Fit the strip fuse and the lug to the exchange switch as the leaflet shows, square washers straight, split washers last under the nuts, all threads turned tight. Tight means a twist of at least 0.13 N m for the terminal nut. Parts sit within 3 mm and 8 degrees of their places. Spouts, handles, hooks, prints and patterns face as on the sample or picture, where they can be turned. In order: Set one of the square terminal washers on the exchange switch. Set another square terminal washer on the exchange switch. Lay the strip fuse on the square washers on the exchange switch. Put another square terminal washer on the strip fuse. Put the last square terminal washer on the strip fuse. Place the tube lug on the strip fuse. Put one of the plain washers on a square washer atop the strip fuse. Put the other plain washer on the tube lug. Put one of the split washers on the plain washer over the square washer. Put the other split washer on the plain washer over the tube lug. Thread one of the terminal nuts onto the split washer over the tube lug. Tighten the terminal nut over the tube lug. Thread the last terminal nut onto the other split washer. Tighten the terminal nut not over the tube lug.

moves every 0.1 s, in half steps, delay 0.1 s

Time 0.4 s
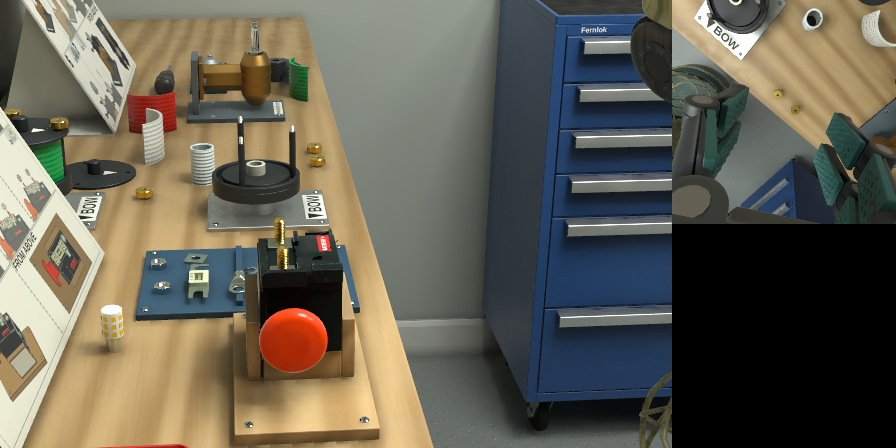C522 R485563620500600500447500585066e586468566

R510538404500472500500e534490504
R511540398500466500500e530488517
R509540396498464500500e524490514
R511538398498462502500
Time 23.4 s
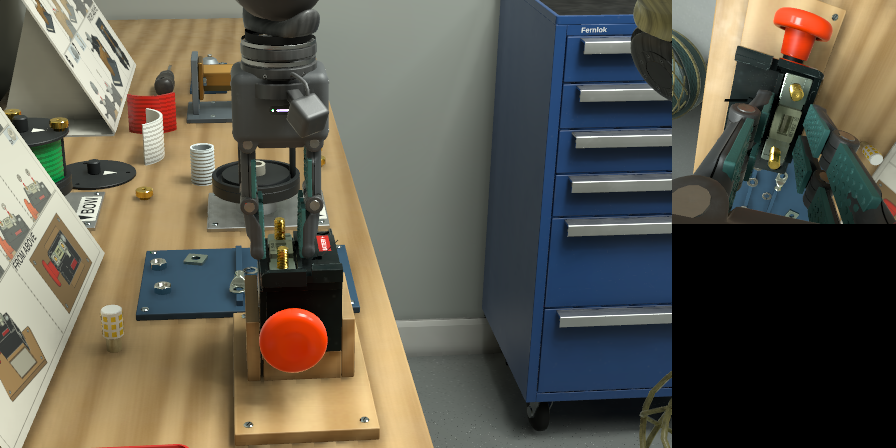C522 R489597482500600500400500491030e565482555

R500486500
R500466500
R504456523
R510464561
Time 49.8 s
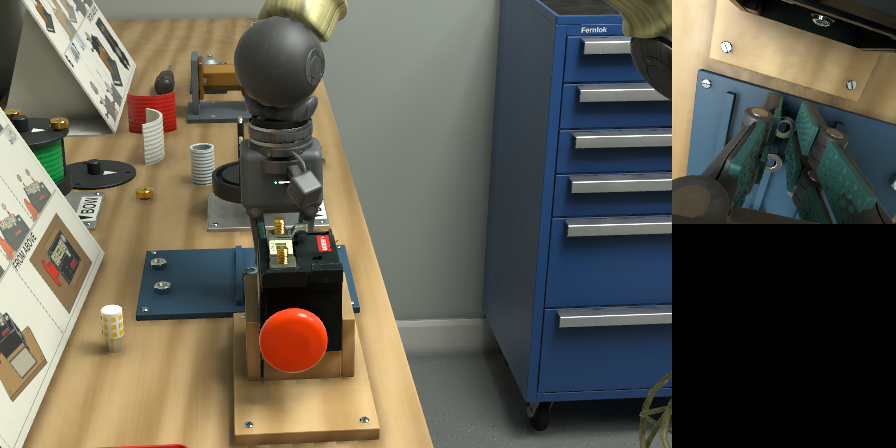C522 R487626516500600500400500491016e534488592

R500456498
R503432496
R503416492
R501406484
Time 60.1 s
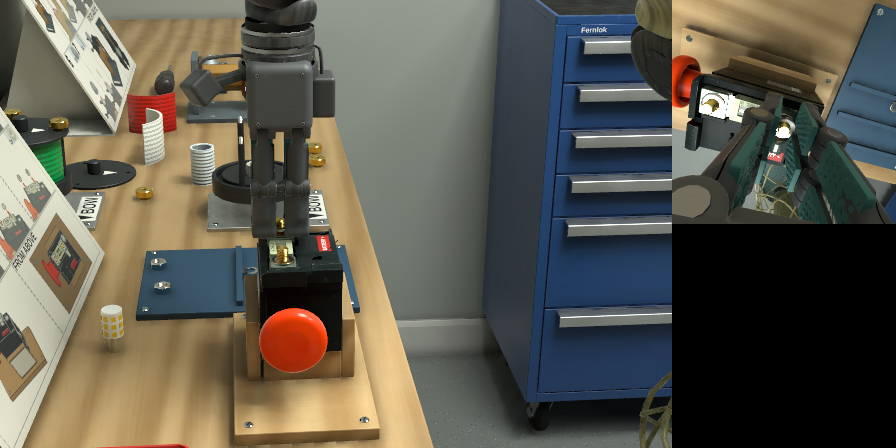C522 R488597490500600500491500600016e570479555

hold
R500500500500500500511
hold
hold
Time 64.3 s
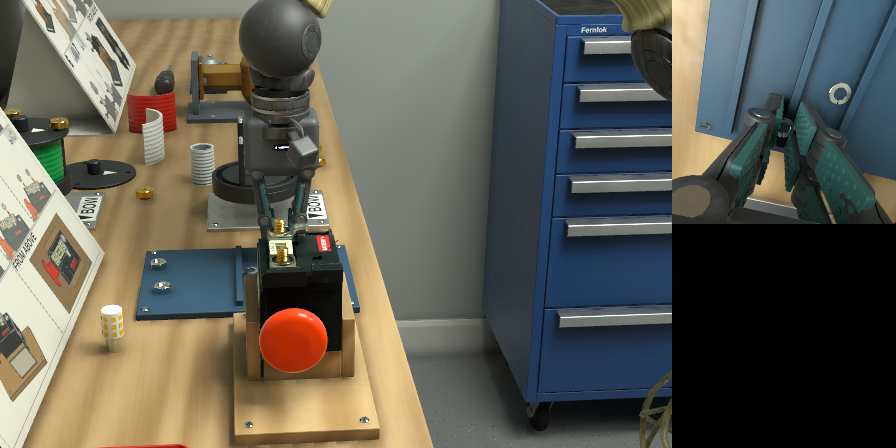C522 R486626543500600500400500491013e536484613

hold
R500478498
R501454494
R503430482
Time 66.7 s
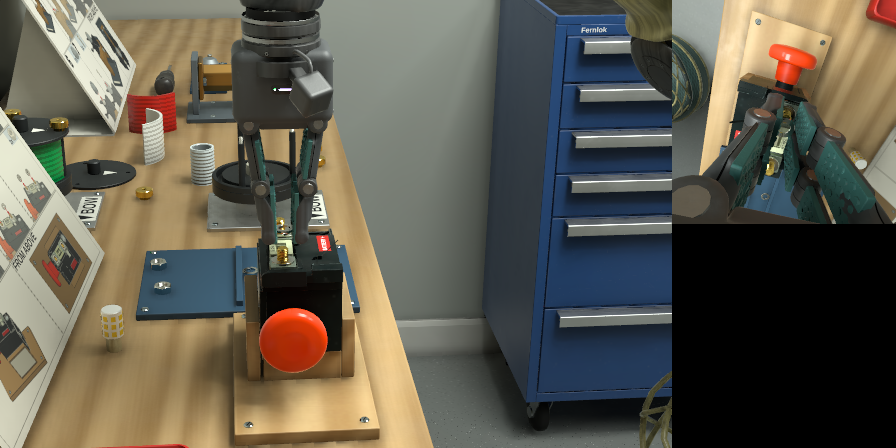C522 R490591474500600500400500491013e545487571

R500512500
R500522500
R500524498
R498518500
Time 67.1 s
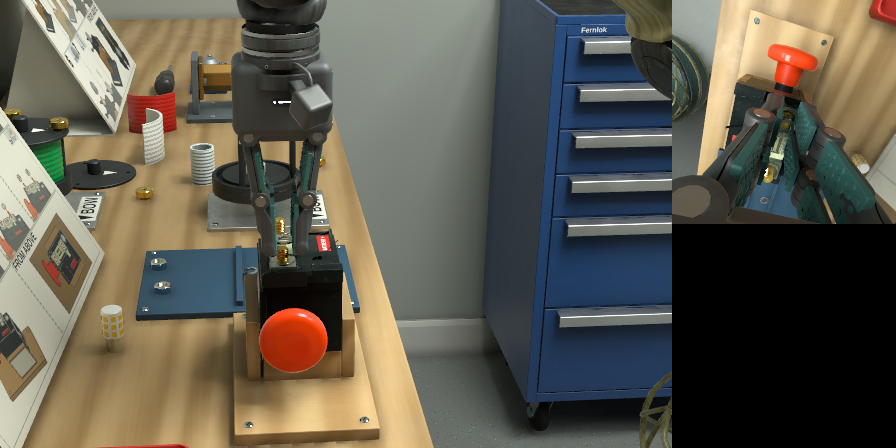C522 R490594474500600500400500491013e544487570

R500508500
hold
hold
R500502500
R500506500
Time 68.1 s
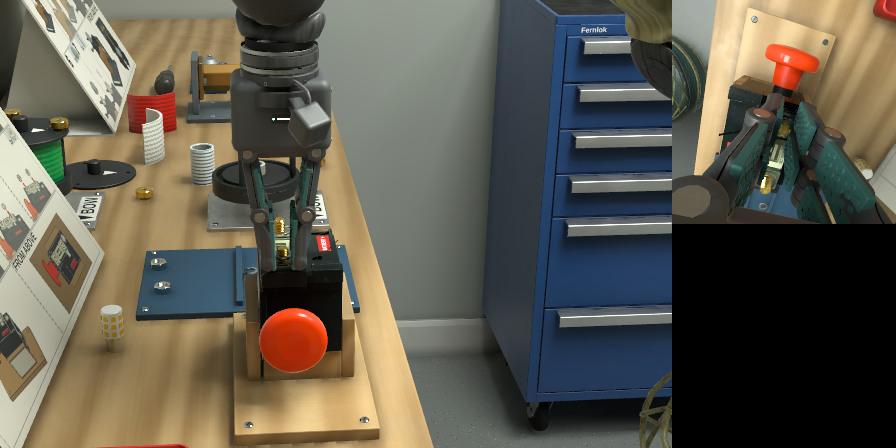C522 R489597474500600500400500491013e543488569

R500500500500498500513
hold
R502498500500500500500
hold
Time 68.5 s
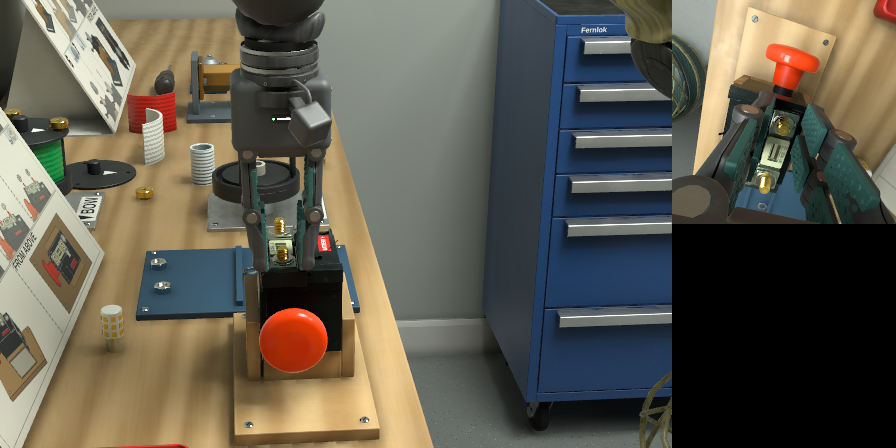C522 R489597474500600500400500490026e543488569

R500488500
R500468502
R498454524506490501500
R494456562518470503500
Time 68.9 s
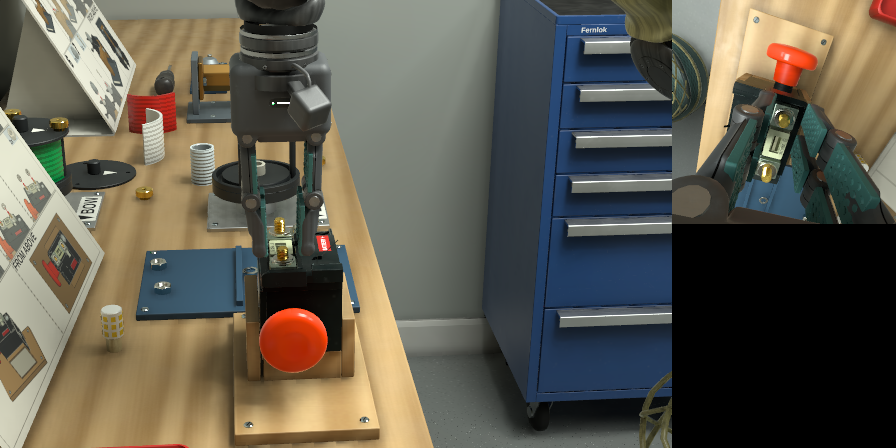C522 R489592475500600500401500490026e544487570

R488470593529452509500
R484490607536440514500
R486506609539430519500e527472531
R486516607540426525500e538466529
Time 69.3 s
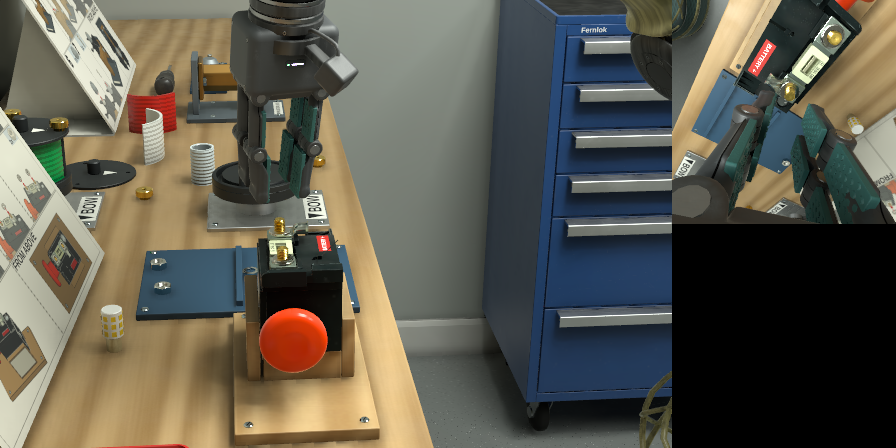C522 R486587495488597520412499453026e548482577

R484524605537424533500e555458525
R485532601532422538500e570456520
R488538585526430537500e574462506
R489542565517442533500e569470489
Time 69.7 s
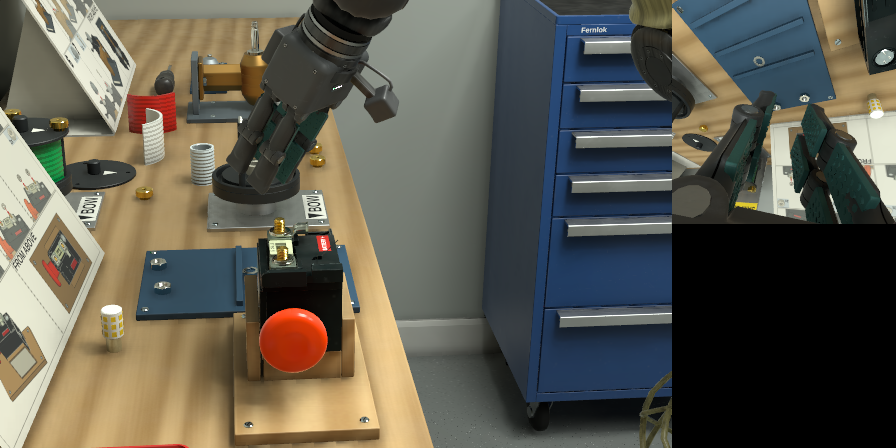C522 R483593517451583526451499413026e558474584

R491542551511452530500e564478472
R494542546510456526500e558486459
R498544536507464521500e538498456
R499546528503470519500e497508479
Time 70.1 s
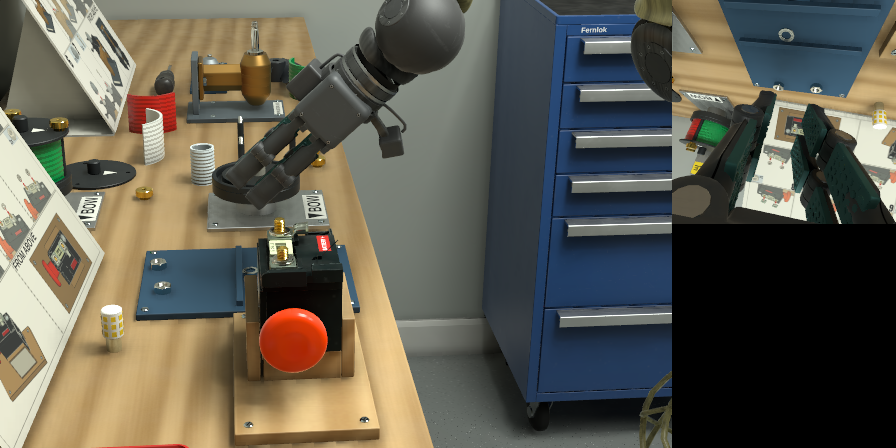C522 R481602528428569511485500401026e571469579

R498548524501472516500e441516526
R497548518500474514500e415524544
R498546510500478512500e421530533
R502530500501486508500e451522516
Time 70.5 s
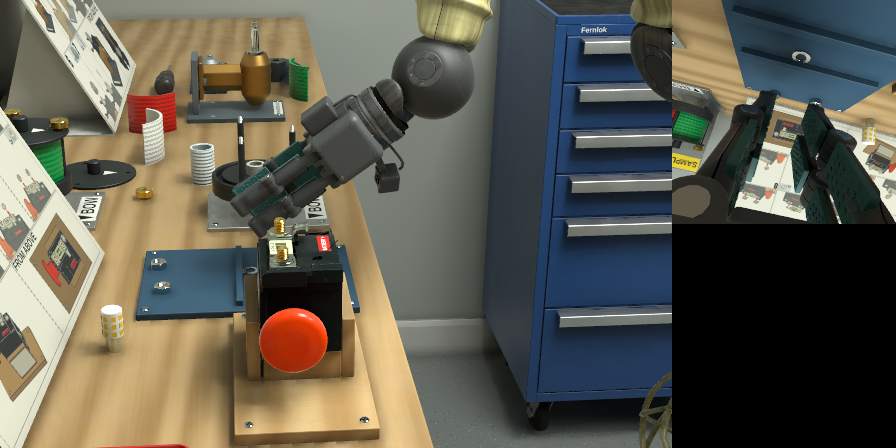C522 R480613533420560496505500400026e563472581

R503512496499494504500e481510505
hold
hold
R490510500
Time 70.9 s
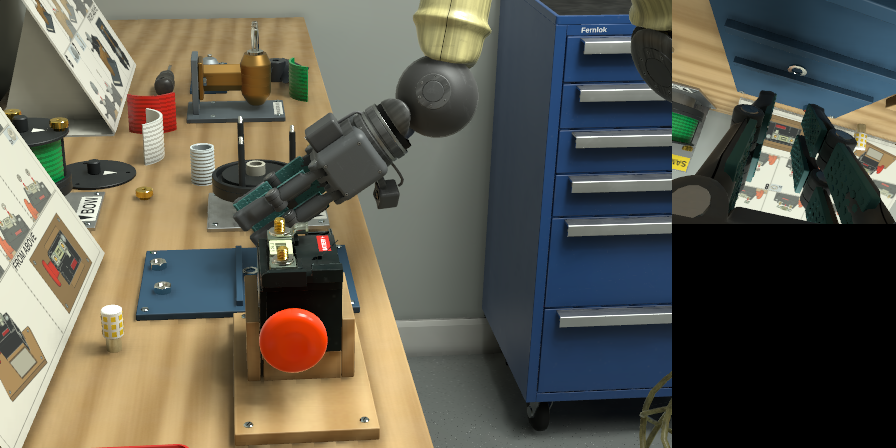C522 R481615533419557492509500400026e556475583

R482522499
R484532499
R490534498
R498526498
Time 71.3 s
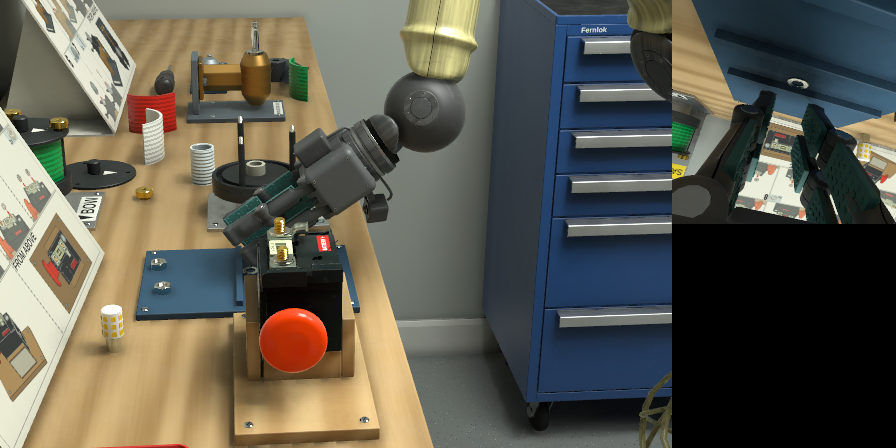C522 R477621533419558492509500400026e552478582

R500518498
R500510500
hold
hold
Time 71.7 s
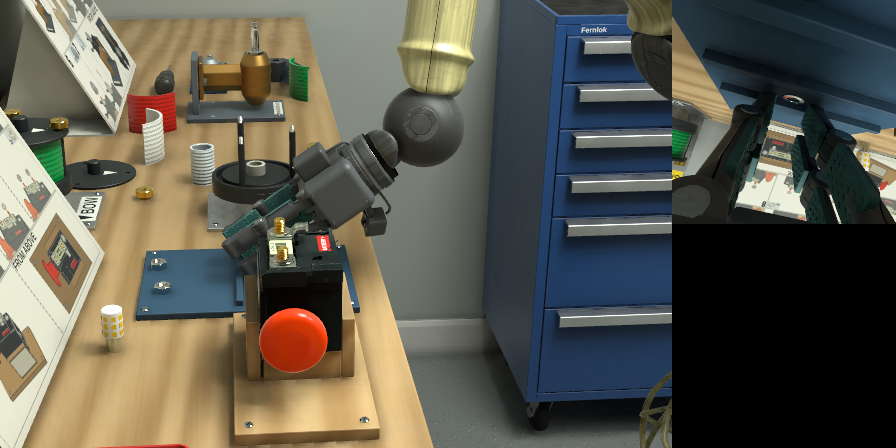C522 R477623532418557493509500400026e548481580

R500504500500500500490
hold
hold
hold
hold
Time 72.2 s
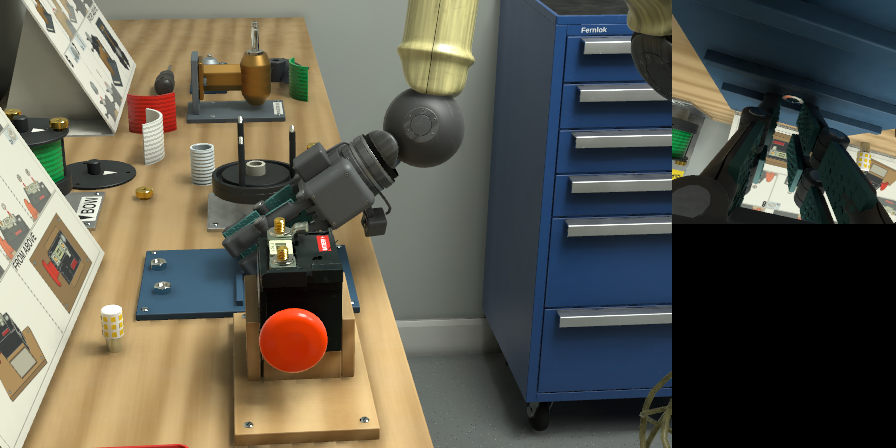C522 R477623533418557493509500400018e548481580

hold
R500482498
R501458496
R504428487
R508410475
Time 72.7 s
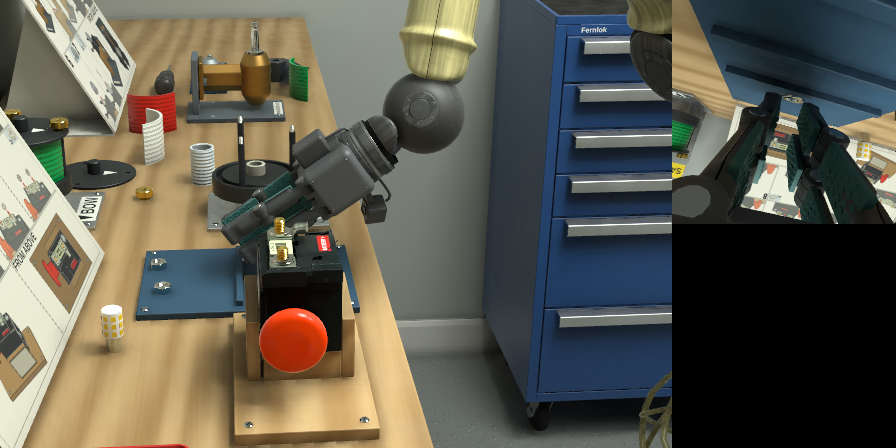C522 R477620532418557493509500400018e552478581

R511408457e589454499
R514414440
R517426426
R522438417
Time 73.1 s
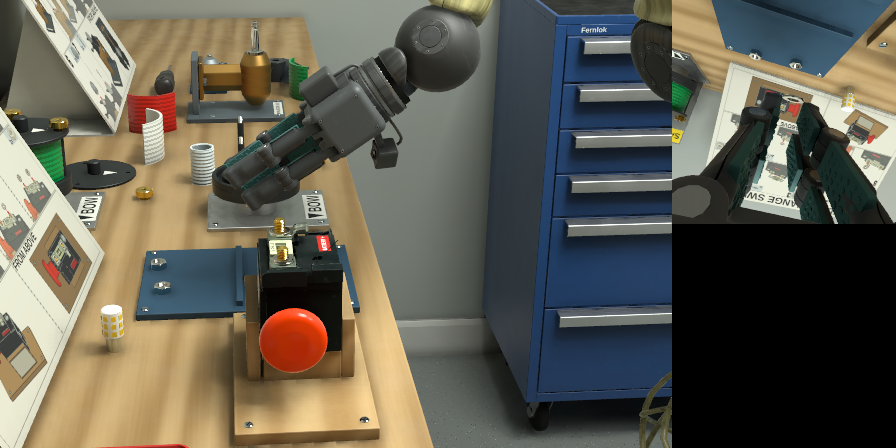C522 R480598522418557493509500400018e571469580

R523448411e558494457
R522458408e516502480
R519470414e483506495
R517482422e484510485
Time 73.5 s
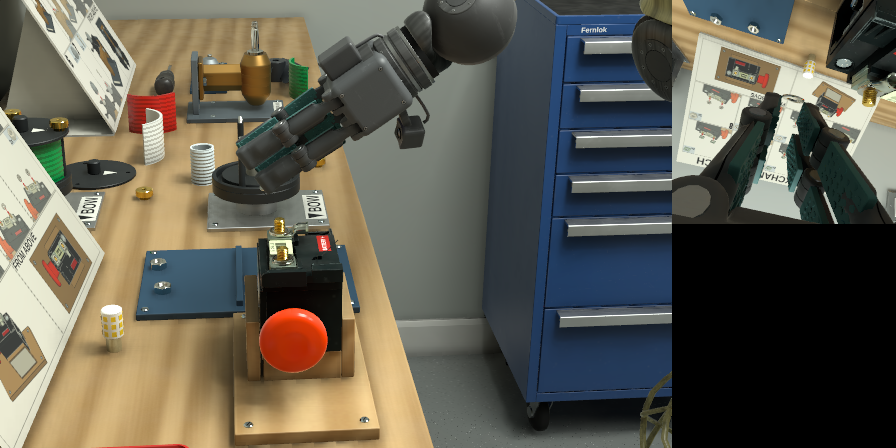C522 R485588502418557493509500400018e583467572

R515492438
R512502455
R506504479
hold
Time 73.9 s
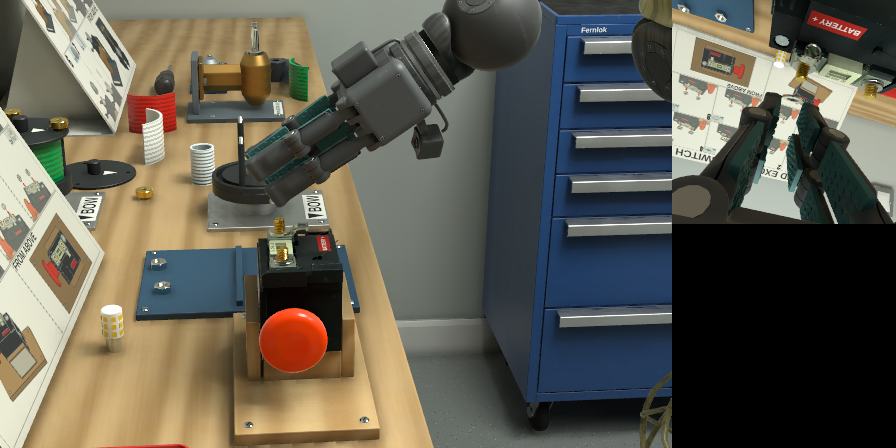C522 R487586490418557493509500400018e581470567

R500498502498498500500
hold
hold
R500512500e484504501
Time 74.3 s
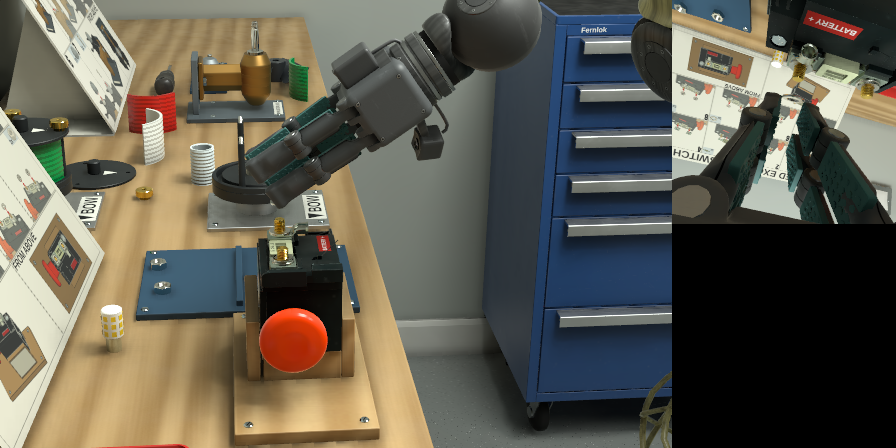C522 R488586490418557492510500400018e581470567

R500522500e469508501
R500524500e467510503
R500520500e469510505
R502510500e481508503
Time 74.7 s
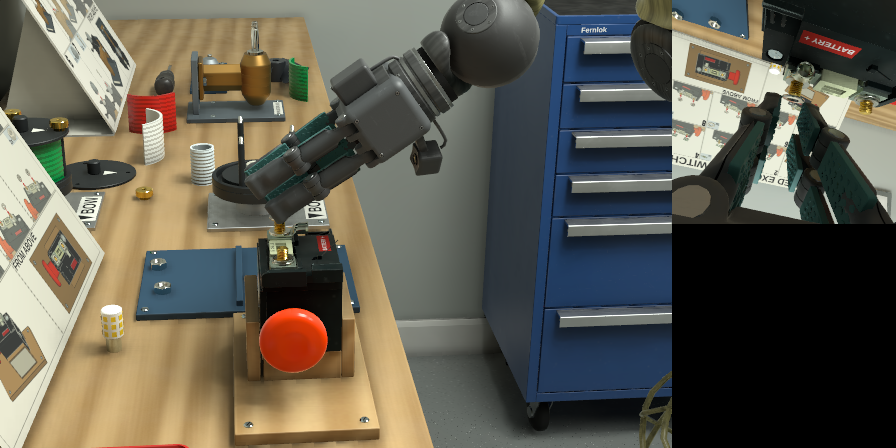C522 R488591490418557492510500400018e576471567

R500502500e494502501
Re498502500
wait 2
R500504500
R500510500
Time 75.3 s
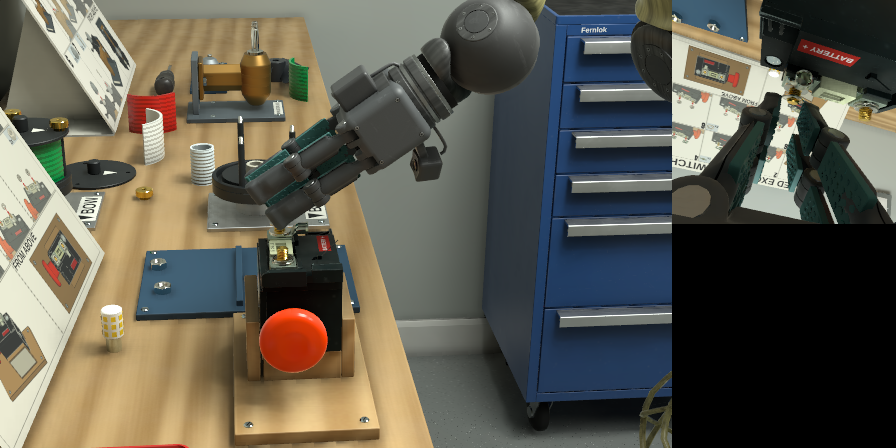C522 R487591490418557492510500400018e574472568

hold
hold
R502500500
hold
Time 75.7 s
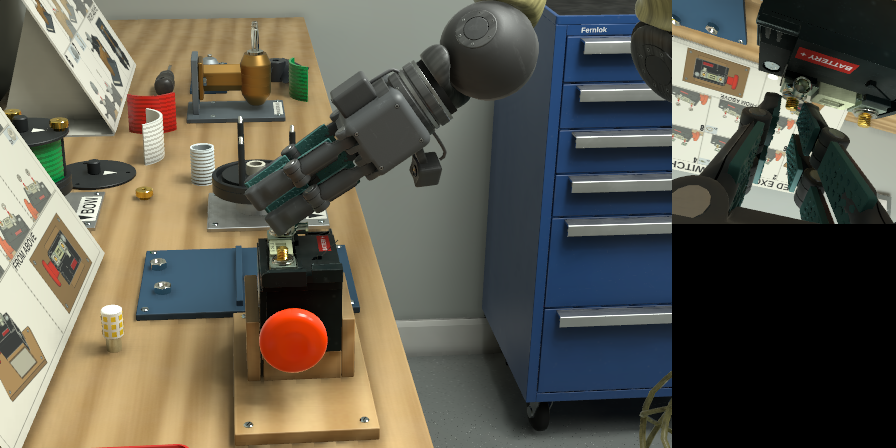C522 R487593490418557492510500400018e573472567

hold
hold
hold
R500500500500502500510
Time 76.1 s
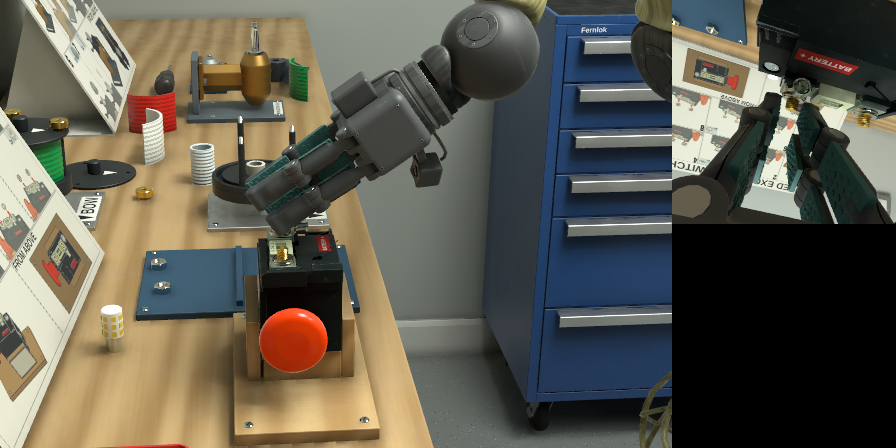C522 R488593490418557492510500400018e573472567

hold
hold
hold
R500488500
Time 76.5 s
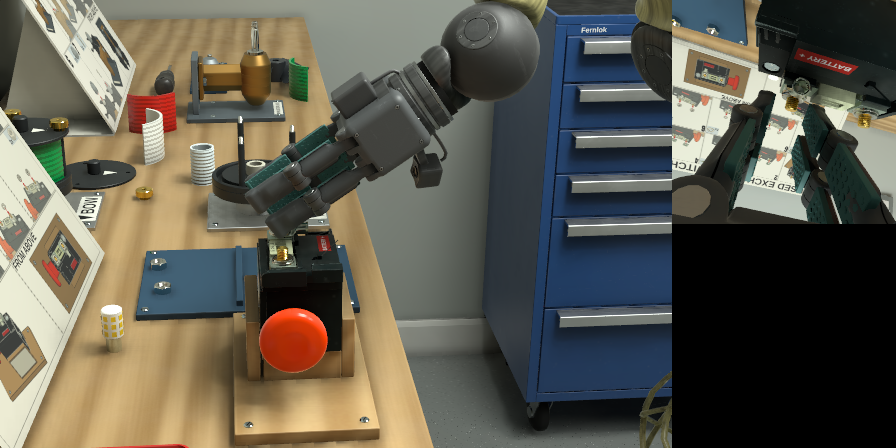C522 R487593490418557493509499400028e573472567

R500470500
R485466514501508492500e488492534
R459478538502524478500e449502550
R438506552498538463500e407520557
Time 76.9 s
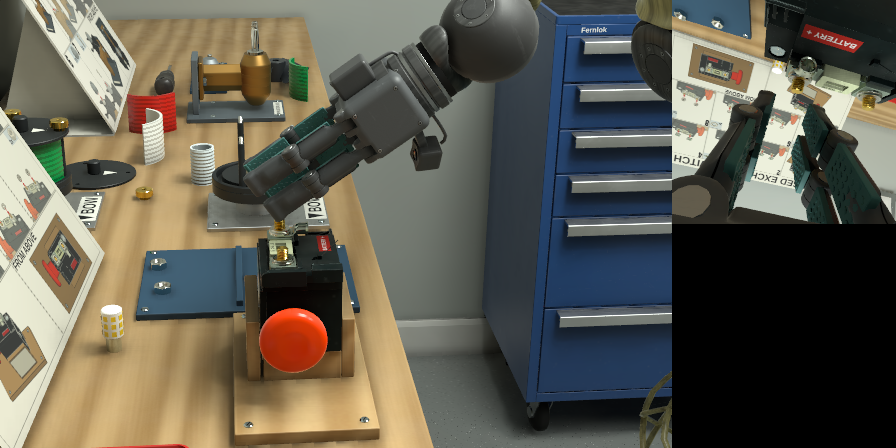C522 R487588491419559495506500400028e573471571

R431532557494550452500e379542559
R438546554489556447500
R445552548483558446500
R450558544478558450500
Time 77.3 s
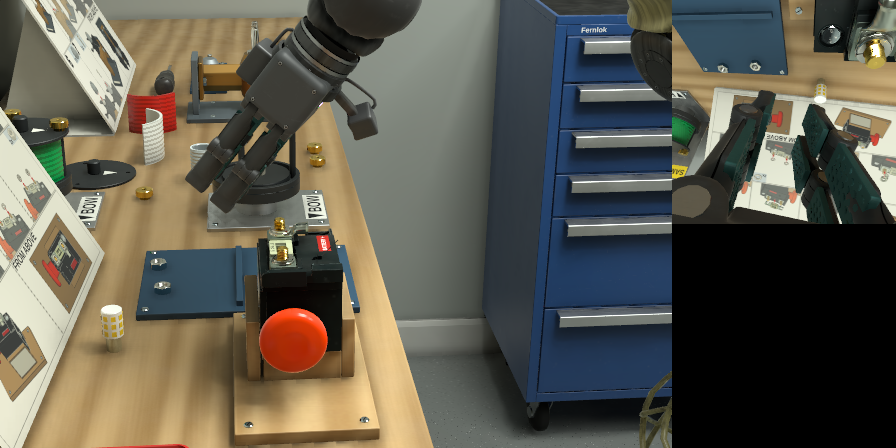C522 R473593503446582516471499404028e549479583

R452566543472558451500
R459570536471554458500
R469568527471546469500e420568564
R481560515475536478500
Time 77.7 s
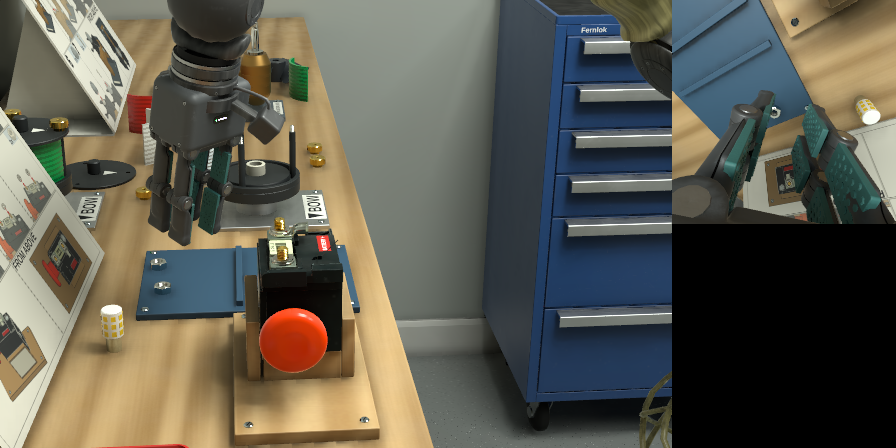C522 R463607512486598512433500426028e526495596

R491546507484522485500
R495530503491512492500
hold
R502500500
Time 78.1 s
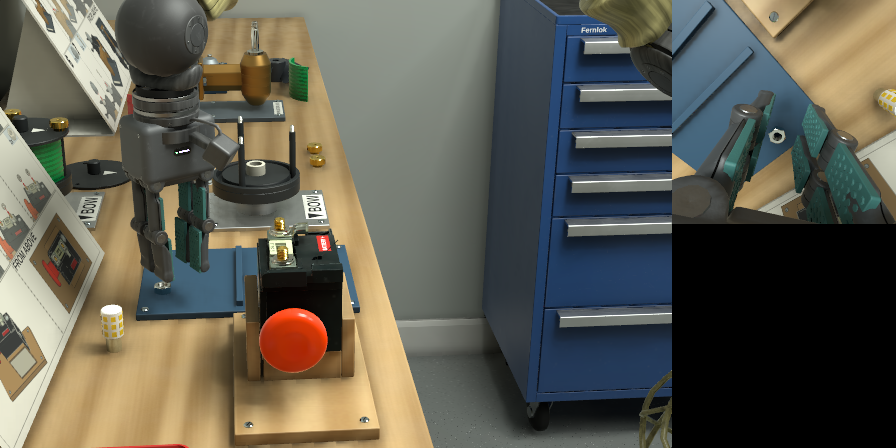C522 R460618514500600501420501440028e516504604

hold
hold
R490508512500502500500
R479516527
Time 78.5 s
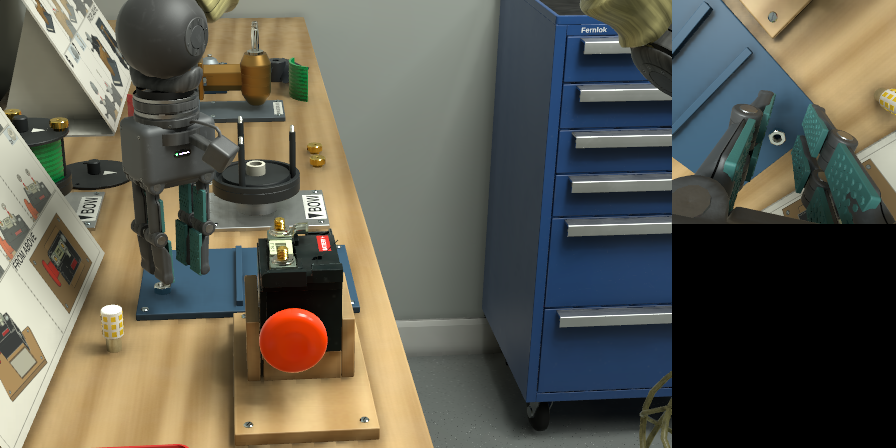C522 R460618514500600500420500440028e516504604

R479526529500504500500
R484534520
R492532509
R500524502
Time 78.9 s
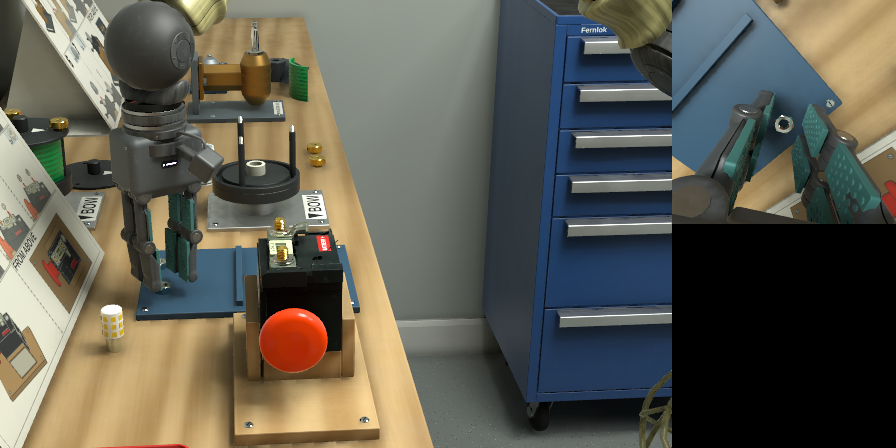C522 R456624519500600500418500442028e514507606

R502514500
hold
hold
R500504500498500500490
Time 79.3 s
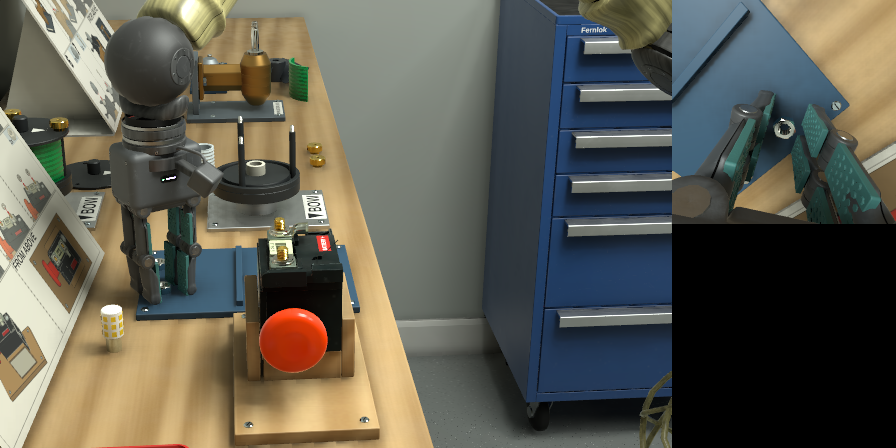C522 R455627520500600500418500442028e513508605

R500504500498500500490
R500504500500500500472
hold
hold
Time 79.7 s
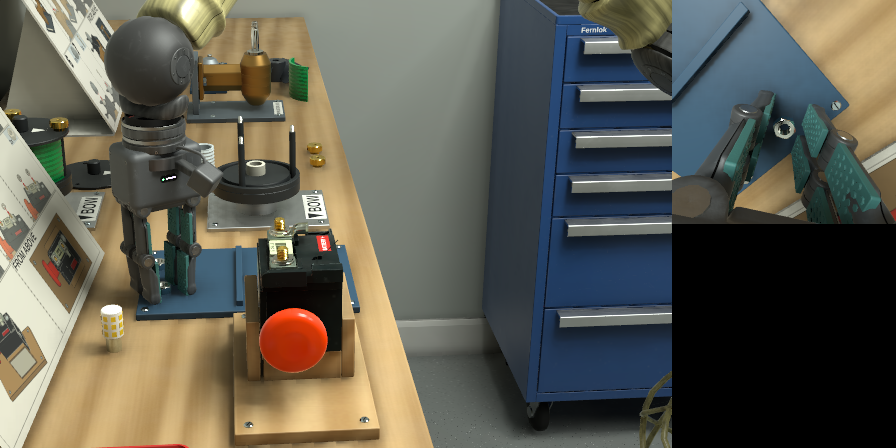C522 R455627520500600500418500442028e513508606

hold
hold
hold
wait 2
R500482498
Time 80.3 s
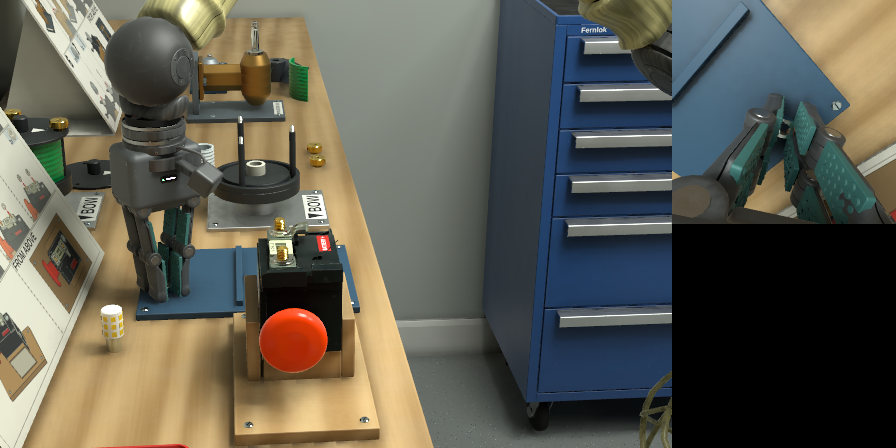C522 R455627520500600500418500442013e513508606

R502460498500496500500
R510430491500474500500
R519416485500448500500e508488534
R530414477500430500500
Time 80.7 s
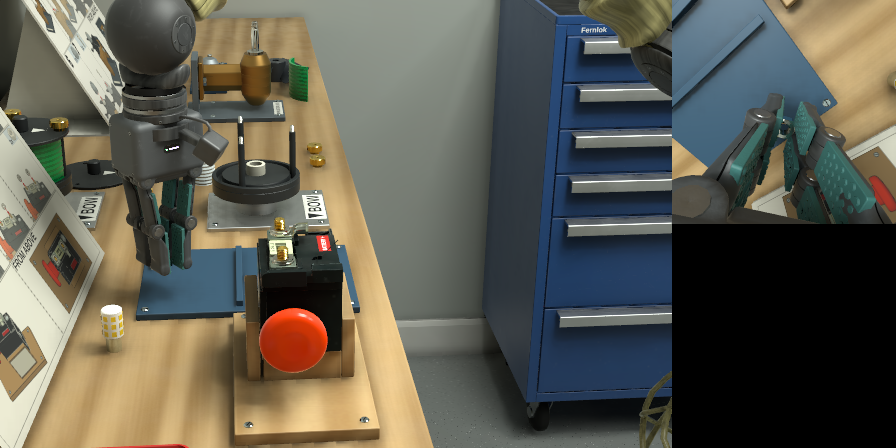C522 R457616519500600500427500432013e515506608

R540424468500422500500
R547434461500418500500
R550442458500416500500
R552452456500418500500
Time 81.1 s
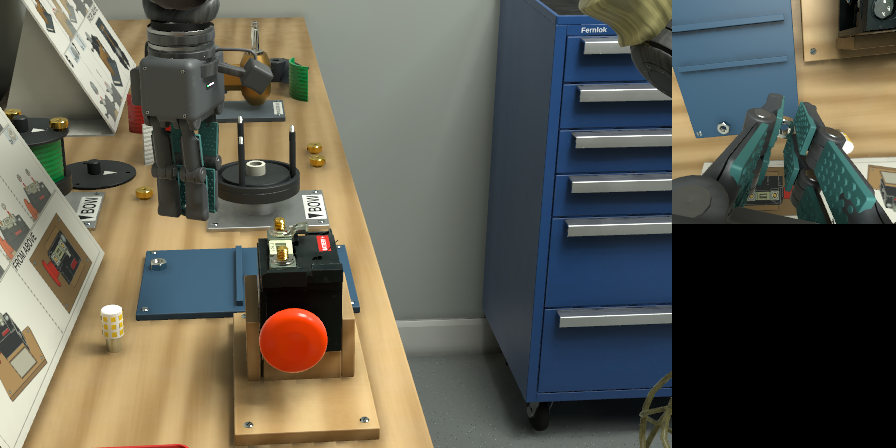C522 R466600511500600500478500402013e516504613

R557458453500416500500e492510497
R561464450500416498500e490514490
R564468446500418498500e493510483
R564476448500430500500e494508477
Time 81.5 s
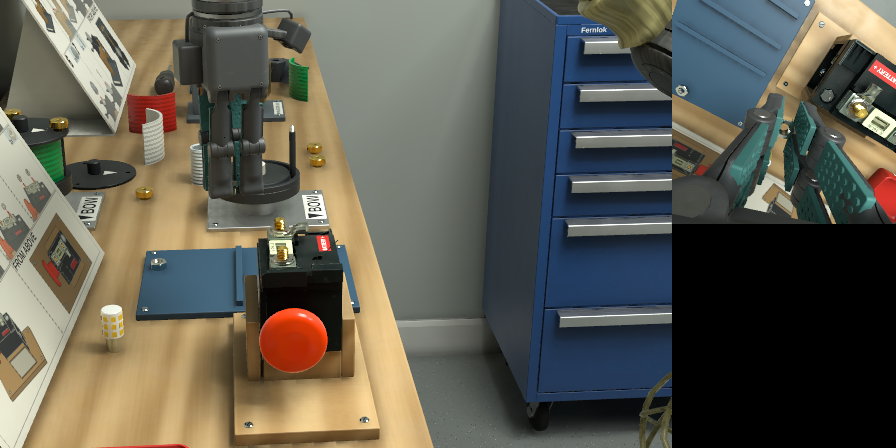C522 R478591501500600500540500409013e515505612

R561484452500440500500e496506475
R547496463498458498500
R531504475498474498500
R515504486500488500500
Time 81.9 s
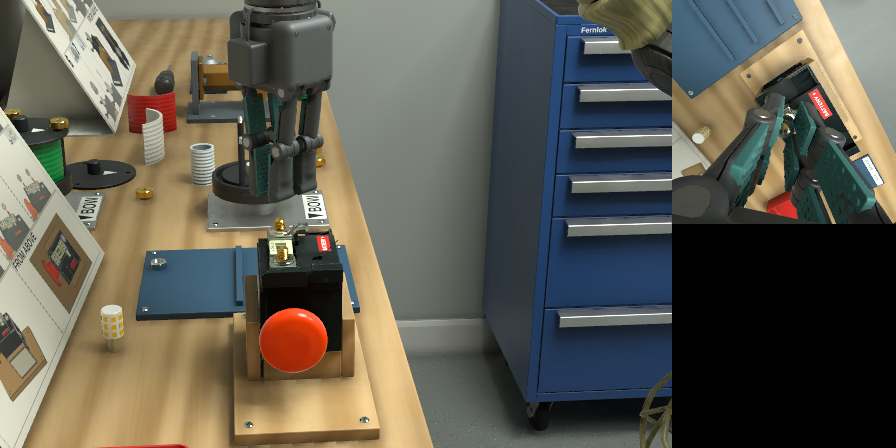C522 R490589492500600500573500431013e515506607

hold
hold
hold
R490510498
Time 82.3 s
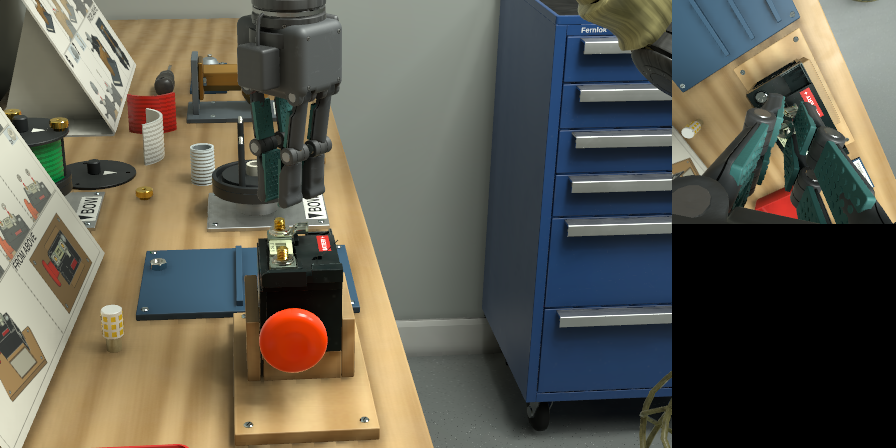C522 R491589490500600500575500434013e515506605

R483520493
R487526494
R494524499
R500514500
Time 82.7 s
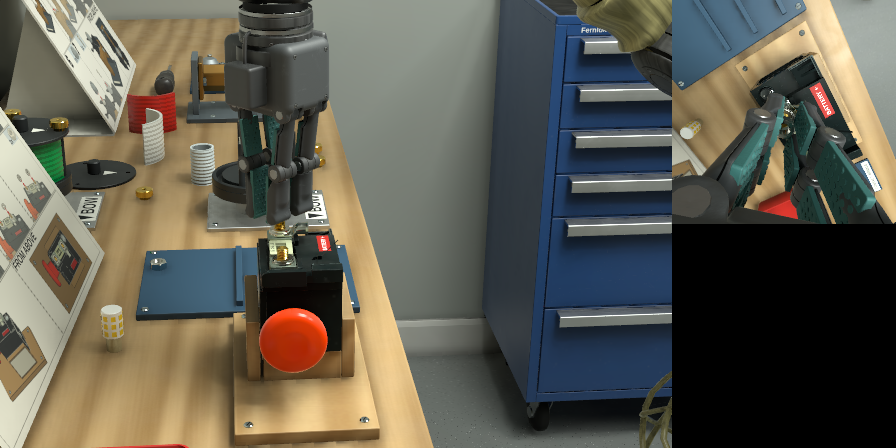C522 R488593489500600500575500434013e513508604

hold
hold
R500502500498544500500
R500502500500592500500
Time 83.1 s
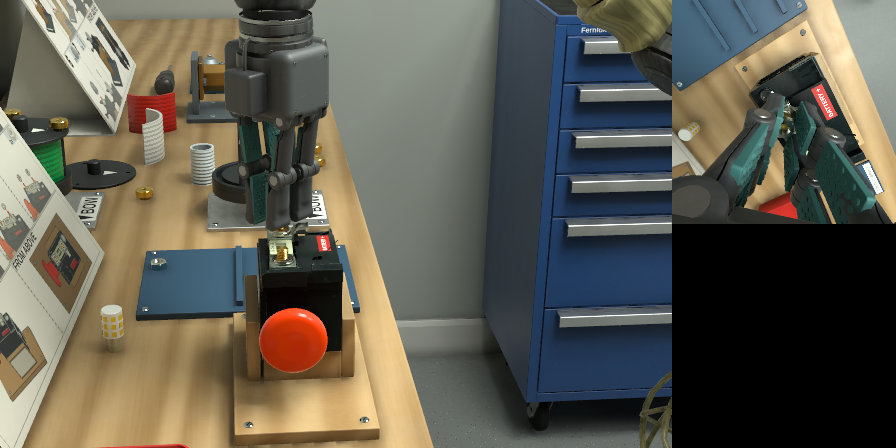C522 R488594489500600500572500431013e513509604

R500502500500612500500e536458480
R500502498500614500500
R500502500502614500500
R500502498502614500500
